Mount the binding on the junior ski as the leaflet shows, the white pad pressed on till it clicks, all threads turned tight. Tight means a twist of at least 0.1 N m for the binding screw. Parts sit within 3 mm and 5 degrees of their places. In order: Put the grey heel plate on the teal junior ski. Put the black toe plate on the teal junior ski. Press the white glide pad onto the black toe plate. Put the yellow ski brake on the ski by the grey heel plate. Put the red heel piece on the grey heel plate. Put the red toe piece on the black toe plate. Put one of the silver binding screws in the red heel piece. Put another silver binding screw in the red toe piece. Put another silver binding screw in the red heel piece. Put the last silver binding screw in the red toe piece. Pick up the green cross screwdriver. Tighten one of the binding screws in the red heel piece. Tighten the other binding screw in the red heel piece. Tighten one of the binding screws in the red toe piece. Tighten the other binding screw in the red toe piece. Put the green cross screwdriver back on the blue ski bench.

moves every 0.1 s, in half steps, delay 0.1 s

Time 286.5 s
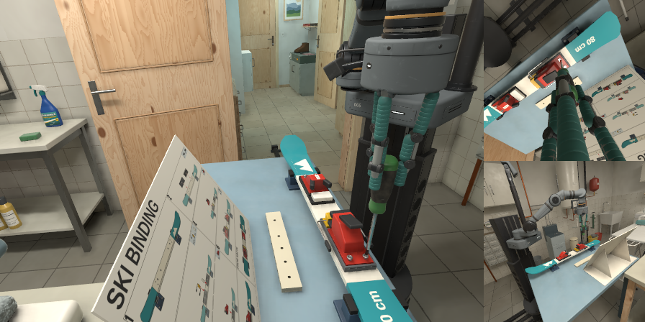C526 R552554344500600500518500402031e566485401

R502502504
R502504507
R501508506
R500510503501498498500
R500508500
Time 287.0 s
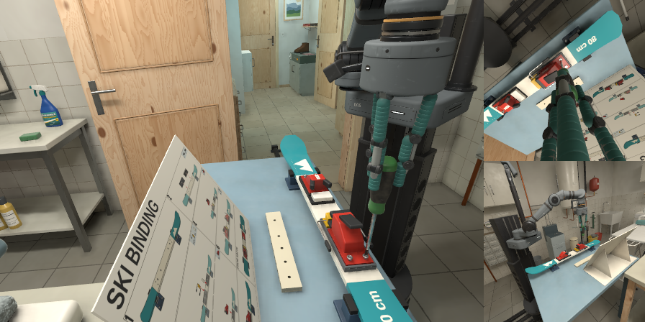C526 R553556345500600500517500402031e566484402

hold
hold
R502504501500546500500
R500504500500592500500e496512502
R500504500501610498500
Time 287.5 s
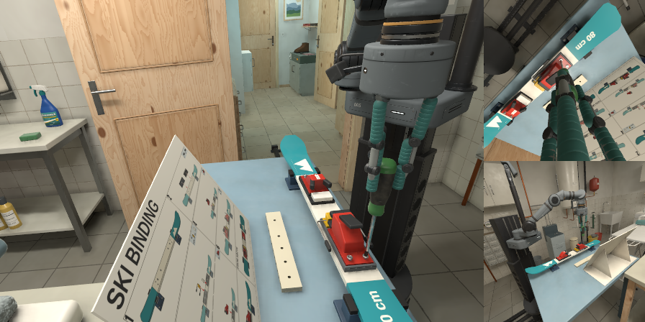C526 R553556345500600500495500400031e566485402

R498506499501610498500
R501506498501610498500
R503506500502610501500
R501506498503610500500e497516497
R500504500501612498500
